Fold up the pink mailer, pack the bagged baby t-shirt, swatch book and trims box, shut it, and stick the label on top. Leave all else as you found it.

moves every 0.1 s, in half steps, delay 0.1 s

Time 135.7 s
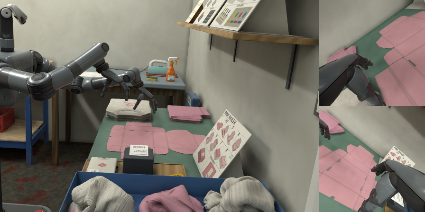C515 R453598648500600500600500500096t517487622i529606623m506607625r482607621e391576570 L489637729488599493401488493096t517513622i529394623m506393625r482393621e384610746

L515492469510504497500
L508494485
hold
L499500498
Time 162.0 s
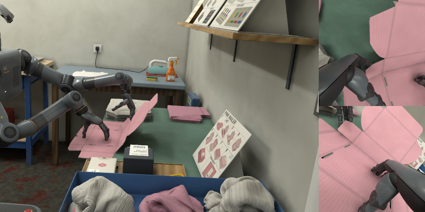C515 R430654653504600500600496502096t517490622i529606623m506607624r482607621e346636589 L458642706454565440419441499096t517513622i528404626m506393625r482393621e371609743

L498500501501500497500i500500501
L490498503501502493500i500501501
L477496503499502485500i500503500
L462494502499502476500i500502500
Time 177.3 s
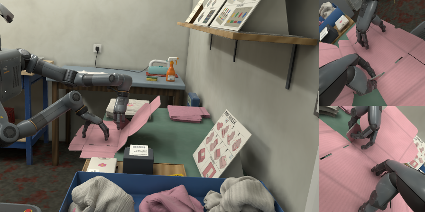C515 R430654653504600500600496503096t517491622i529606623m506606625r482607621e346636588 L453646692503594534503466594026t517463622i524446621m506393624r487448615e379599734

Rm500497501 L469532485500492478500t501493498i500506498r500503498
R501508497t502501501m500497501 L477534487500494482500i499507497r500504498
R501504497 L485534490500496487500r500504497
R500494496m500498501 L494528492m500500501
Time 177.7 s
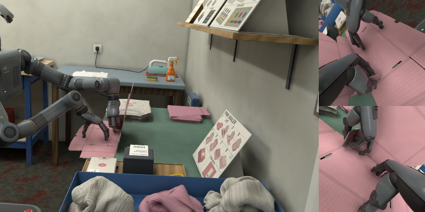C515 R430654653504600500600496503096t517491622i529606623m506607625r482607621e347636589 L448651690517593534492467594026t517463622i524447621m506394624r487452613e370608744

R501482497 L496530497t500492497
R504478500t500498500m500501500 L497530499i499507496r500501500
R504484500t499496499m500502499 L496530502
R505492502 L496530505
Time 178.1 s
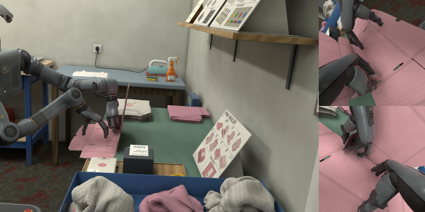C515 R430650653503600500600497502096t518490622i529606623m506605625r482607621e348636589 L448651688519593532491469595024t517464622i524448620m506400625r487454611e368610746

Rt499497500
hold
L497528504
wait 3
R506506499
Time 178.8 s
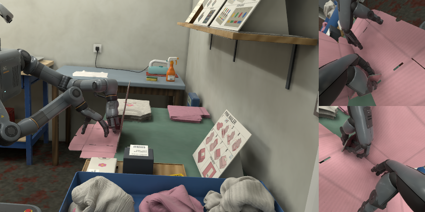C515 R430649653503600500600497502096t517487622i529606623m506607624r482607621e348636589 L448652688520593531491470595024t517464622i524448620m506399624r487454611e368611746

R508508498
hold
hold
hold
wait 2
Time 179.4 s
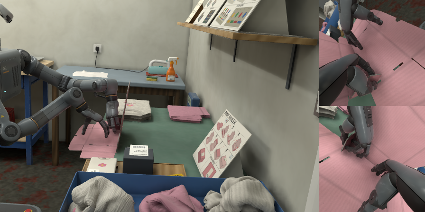C515 R430650653503600500600497502096t517487622i529606623m506607624r482607621e348636589 L448652688519593531491470595024t517464622i524448620m506399624r487454611e368611746

hold
hold
hold
hold
hold
hold
hold
hold
hold
hold
hold
hold
hold
hold
L497528504507500505500
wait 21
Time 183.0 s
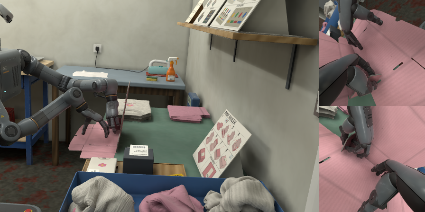C515 R430650653503600500600497502096t517487622i529606623m506607624r482607621e348636589 L448652688520593531491470595024t517464622i524448620m506399624r487454611e368611746

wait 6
R503500494501498497500t499510502i500497501m500496500r500497500
R502496487t499512502i500496501m500495500r500495500
R503490476501494493500i500496501m500495500r500495500
R503484467503490489500t500506500i499494500m500495500r500495500
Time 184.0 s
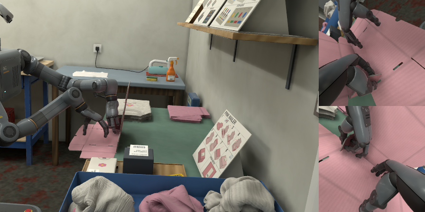C515 R430649651505600501600495503090t517497624i529602625m506603624r482603621e347636588 L448652688520593531491470595024t517464622i524448620m506398624r487454611e368611746

R503482458505490488500t500505500i499494500m500495500r500495500e475498452
R504484457505490488500t500505500i500495500m500495500r500495500e472496451
R505490454508490489500t500506500i500495500m500495500r500495500e464496453
R507492453511490490500t500507500i499495500m500495500r500495500
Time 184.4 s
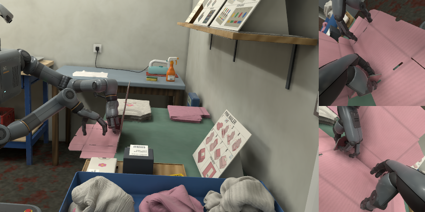C515 R431645642515599505598485511077t517503624i528595625m506596624r483597621e342635578 L448652688520593531491470595024t517464622i524448620m506398624r487454611e368611746

R507494453512490489500t500506500i500495500m500495500r500495500
R507494453512490489500t500505500i500495500m500495500r500495500
R508494451513490491500t500504500i500495500m500495500r500495500
R509496452515492490500t500504500i500495500m500495500r500495500
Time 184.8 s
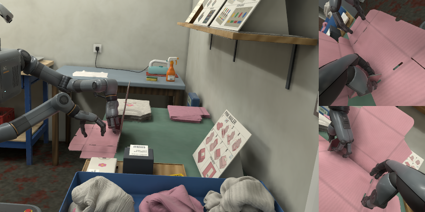C515 R431642631522596515595475517063t517510624i527589625m506590624r484590621e332634569 L448652688520593531491470595024t517464622i524448620m506398624r487454611e368611746

R512498453516492492500t500503500i500495500m500495500r500495500
R516496453515492494500t500503500i500495500m500495500r500495500
R525496457517492498500t500503500i500495500m500495500r500495500
R530498459521494500500t500503500i500495500m500495500r500495500
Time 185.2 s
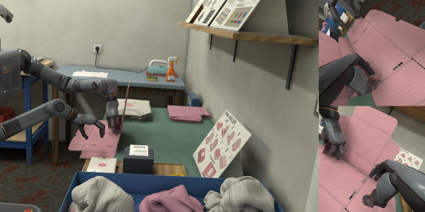C515 R434640622527592528592467519053t517514624i527582625m506584624r484584621e324632561 L448652688520593531491470595024t517464622i524448620m506398624r487454611e368611746

R533498460522496504500t500503500i500495500m500495500r500495500
R536498461521496505500t500503500i500495500m500495500r500495500
R536496461521494505500t500503500i500495500m500495500r500495500
R536496461522494504500t500503500i500495500m500495500r500495500
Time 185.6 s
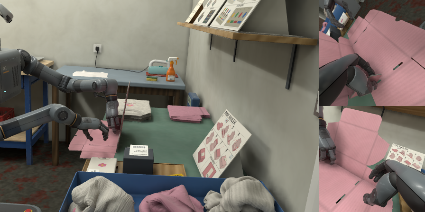C515 R440639613523587544592466518043t517517624i526576625m506577624r485577621e325627556 L448652688520593531491470595024t517464622i524448620m506398624r487454611e368611746

R536498461522494504500t500503500i500495500m500495500r500495500
R536500465521496505500t500504500i500495500m500495500r500495500
R539500471517496507500t500504500i500495500m500495500r500495500
R543502479514494509500t500504500i500495500m500495500r500495500
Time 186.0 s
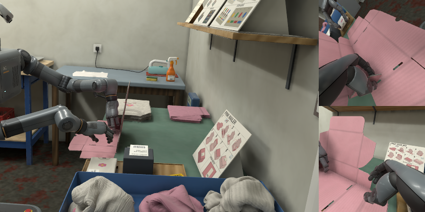C515 R447638606519579558593466516032t517521624i526570625m506571624r485571621e329622553 L448651688520593531491470595024t517464622i524448620m506398624r487454611e368611746

R549502490508494511500t500504500i500495500m500495500r500495500
R553504497503494514500t500504500i500495500m500495500r500495500
R554506499501494515500t500505500i500495500m500495500r500495500
R553508502501496515500t500505500i500495500m500495500r500495500
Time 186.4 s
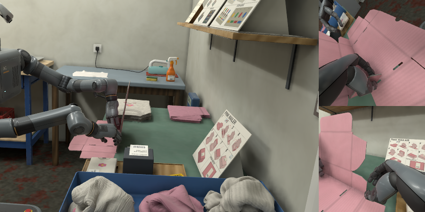C515 R457637604509577563594473519021t517526624i525563625m506564625r486565621e341619556 L448651688520593531491470595024t517464622i524448620m506398624r487454611e368611746

R550510505501496511500t500505500i500495500m500495500r500495500
R547510512500496509500t500505500i499495500m500495500r500495500
R542514521499498507500t500505500i499494500m500495500r500495500
R537518528498498505500t500505500i499494500m500495500r500495500
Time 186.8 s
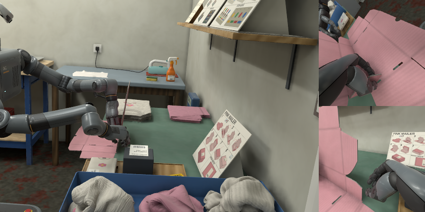C515 R467639606500576565596481522009t517532624i524557625m506558625r486558621e354615562 L448651688520593531491470595024t517464622i524448620m506398624r487454611e368611746

R529522530499500503500t500505500i500495500m500495500r500495500
R519528531501500502500t500505500m500495500r500495500
R501532527504498500500t500505500m500497500
R484532525504496495500t500502500m500499500
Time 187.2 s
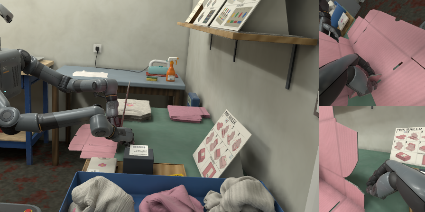C515 R471643612498576565596483523000t517538624i524552625m506552625r487552621e361614569 L448652688520593531491470595025t517464622i524448620m506398624r487454611e368611746

R466526520504490486500t500508497i500495498m500497499
R453518514505484479500t502517493i499490495m500495497
R448514509503476471500t502519492i499488495m500495497
R449510511499468464500t502509497i499493498m500498499
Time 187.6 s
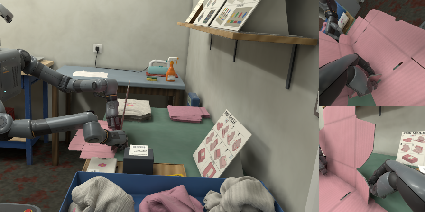C515 R462648616501574567590470531000t516542623i524551625m506550624r487551621e354620568 L448652688520593531491470595025t517464622i524448620m506398624r487454611e368611746

R454506515496466462500t501500500i500498499m500500501
R457506518492464463500t501505499i500495498m500499500
R459506526490464464500t502516494i499489495m500495498
R463506533490464464500t504526487i499483492m500493495
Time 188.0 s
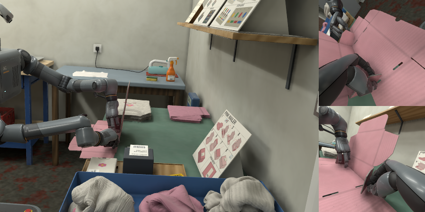C515 R452649619506576564567449554000t516542623i524552625m506550625r487551621e347625567 L448652688520593531491470595024t517464622i524448620m506398624r487454611e368611746

R469506539489464465500t504524488m500493496
R475504547486466469500t504524488m500493496
R482504557484472474500t505522489
R492504563483476482500t504519491i499486494m500494497e521494509
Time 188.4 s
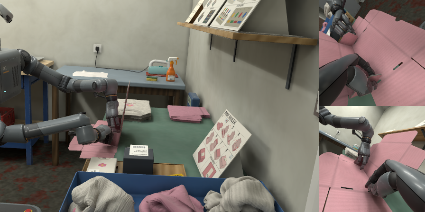C515 R445649628511580559536442573000t516545622i524551625m506550624r487551621e346627569 L448652688520593531491470595024t517464622i524448620m506398624r487454611e368611746

R504502563483480489500t503511494i499491496m500497498
R515500558483484493500t501503498i500495498m500499500
R522500545487486498500t500497500i500499500m500501501r500501500
R525500530489488501500
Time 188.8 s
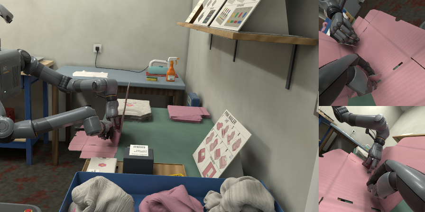C515 R445649641510586550520449584000t516542622i524551625m506550624r487550621e353625572 L448651688520593531491470595025t517464622i524448620m506398624r487454611e368611746

R522500516494492501500i500499500m500501500
R514502506496496500500
hold
Rm500499500
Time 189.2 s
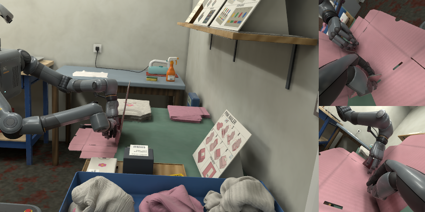C515 R448649644508588546516453587000t516540622i524552625m506551625r487551621e359622576 L448651688520593531491470595025t517464622i524449619m506398624r487454611e368611746

R504502500t501502500
hold
Ri500499499
Rm500499499
R503504501r500501500
R491502500501508502500t500495500i500505501m500506500r499507501
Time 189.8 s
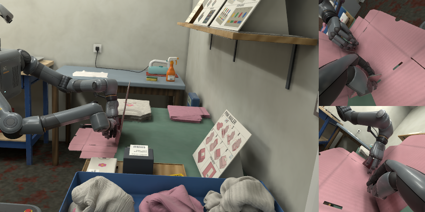C515 R448649644508588546516453587000t516541623i524552625m506551625r487551621e359621576 L448651688520593531491470595025t517464622i524449619m506398624r487454611e368611746

R475498500503516501500t500483501i501515501m500518501r498518502
R451494501504526500500t501478501i502522501m500522501r498522501
R429490506504532500500t500480501i502521500m500515500r498522500
R413488519503524494500t501489500i501513499m500512499r499511499
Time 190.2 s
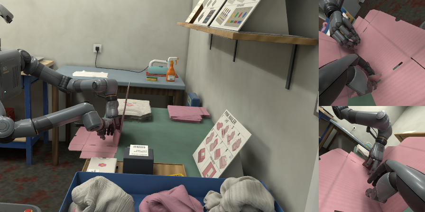C515 R444648644512588546523452585015t516530623i525561626m506563625r486563622e350626571 L448651688520593531491470595025t517464622i524449619m506398624r487454611e368611746

R406486532501510488500
R404490541499498485500
R405496548496494484500t500499500
R411506554495502487500
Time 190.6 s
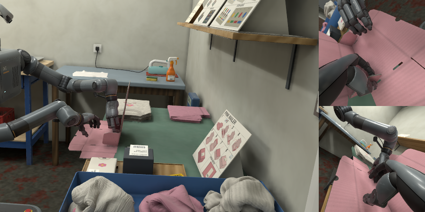C515 R421644650525586545530449580046t517516624i526578625m506578624r485578621e330632563 L448651688520593531491470595025t517464622i524449619m506398624r487454611e368611746

R414516559498512492500
R424528562507516492500
R440540559511516487500
R463550554518512483500
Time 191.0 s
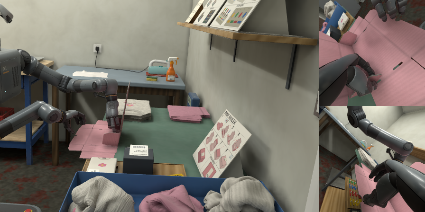C515 R402647662535583543532446578047t517515624i526579625m506579624r485578621e312639569 L448651688520593531491470595025t517464622i524449619m506397624r487454611e368611746

R487554548523506479500
R513546543518502483500 L498530505
R534532539510500493500
R544512531503498496500
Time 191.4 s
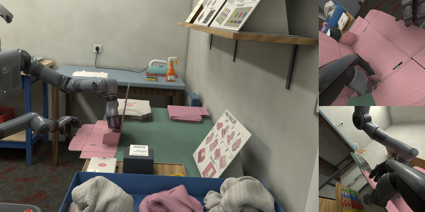C515 R398657673548571551528432568047t517515624i526579625m506579624r485578621e301643576 L448651688520593531491470595025t517464622i524449619m506397624r487454611e368611746

R543492522502500499500
R532472513502500499500e519508524
R519458506503500496500
R514450501505500493500
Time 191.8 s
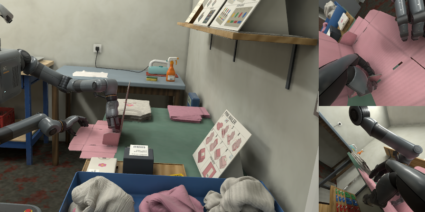C515 R406655679549569553526430566047t517515624i526579625m506579624r485578621e308645581 L448651688520593531491470595025t517464622i524449619m506397624r487454611e368611746

R518448500506498490500
R526450498504496486500t498503500
R536454499501496486500t497505500 Lt502491497r500501499
R547464500499496480500t496505500 Lm500494500r500503498
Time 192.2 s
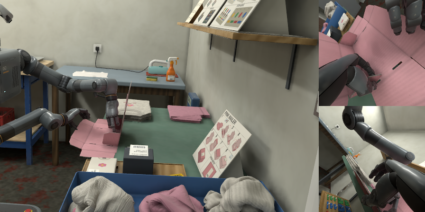C515 R408645679553564556522426564051t519512624i526579625m506579624r485578621e312644580 L448651688520593531491470595025t516464622i524449619m506397624r487454612e368611746

R553476502497496477500t495506499 Lr500505497
R556490502494496476500 Lm500493500r500506496
R556504504494496476500t494506499 Lt501491497i499507497r500506495
R548514502493496479500t494506499 Lt500491497i499508496
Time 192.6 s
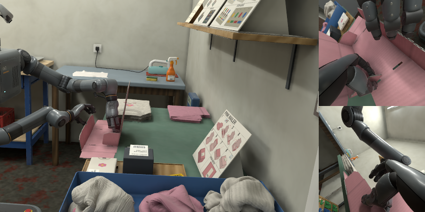C515 R417638679561556556507425566049t519513624i526579625m506579624r485578621e324641576 L448652688520593531491470595025t517465622i524449619m506397624r487455611e368611746

R536516499494496485500t495506500
R523512497498498492500t496503500
R514508497500500496500t497500500
R509506500499500498500t497498500
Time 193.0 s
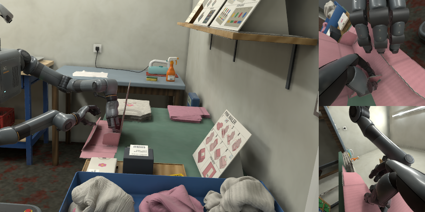C515 R424640679566550556498427568042t516521623i526579625m506579624r485578621e334635571 L448652688520593531491470595025t517466622i524450619m506397624r487455610e368611746

Rt498496500
Rt499495501
Rt499494501
Rt499492501i500501500m500501500r500502500
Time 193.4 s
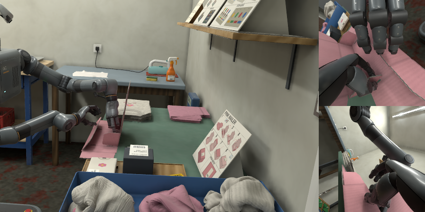C515 R424640679567550556497427568042t515520623i526579625m506579624r485578621e334635571 L448652688520593531491470595025t517466622i524450619m506397624r487455610e368611746

R501504497501502506500t499486500i500505500m500505500r499506500
R496502493503506514500t499485500
R489500488505512527500t500486499
R483498482507518539500t500489499e409556584
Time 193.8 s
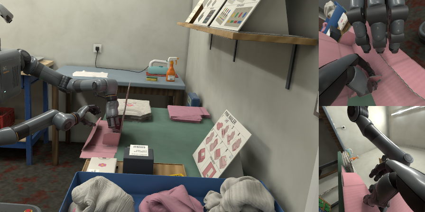C515 R423639679565552555502426567054t515513624i527582625m506583624r484583621e330638573 L448652688520593531491470595025t517466622i524450619m506397624r487455610e368611746

R482496478508522545500e408548596
R482494474508522545500t500496500
R480494463505522543500t500500501e451514548
R481496451498520539500t501505501e467504519
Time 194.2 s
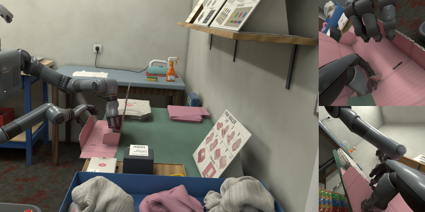C515 R418639674554568550535428560065t516502623i527583625m506584624r484584621e312647591 L448652688520593531491470595025t517466622i524450619m506397624r487455610e368611746

R482500432489518535500t501507500
R483502416482514530500t501506500
R486504405481510524500
R492504400483510518500
